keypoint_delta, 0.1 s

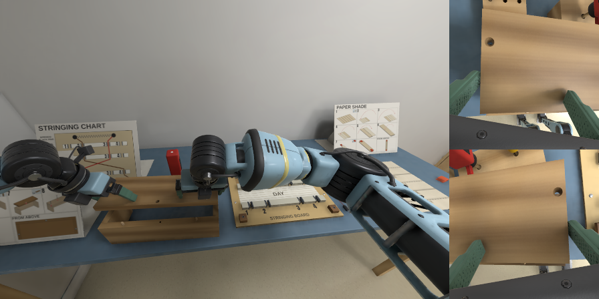R -74 378 307, -20 92 33, 97 13 21, 110. L -331 377 289, 16 93 33, 99 -13 -11, 110. Base. Camera 547, 0 57 82, 100 0 0

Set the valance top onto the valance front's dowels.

R495501497492495494489501503 L507502499507495496510501506 B500500500
